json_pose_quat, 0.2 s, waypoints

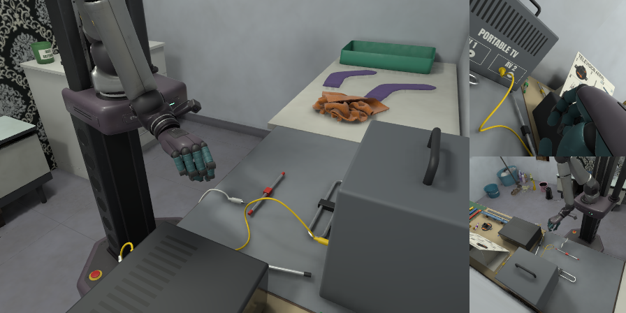R 458 -58 115, 49 -8 -87, 86 -11 50, 9, tips 17 30 106, 18 64 108, 6 44 74, -10 40 66, -21 39 60. Base. Camera 899 -424 522, -59 62 -52, 73 69 -2
{"arm": {"position": [0.458, -0.058, 0.115], "rotation": [0.197, 0.727, 0.637, 0.165], "gripper": 0.009, "thumb": [0.017, 0.030, 0.106], "index": [0.018, 0.064, 0.108], "middle": [0.006, 0.044, 0.074], "ring": [-0.010, 0.040, 0.066], "little": [-0.021, 0.039, 0.060]}, "base": [0.000, 0.000, 0.000]}

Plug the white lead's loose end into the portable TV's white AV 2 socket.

{"arm": {"position": [0.456, -0.002, 0.092], "rotation": [0.083, 0.873, 0.460, 0.137], "gripper": 0.010, "thumb": [0.017, 0.029, 0.107], "index": [0.017, 0.064, 0.108], "middle": [0.006, 0.044, 0.075]}, "base": [0.000, 0.000, 0.001]}
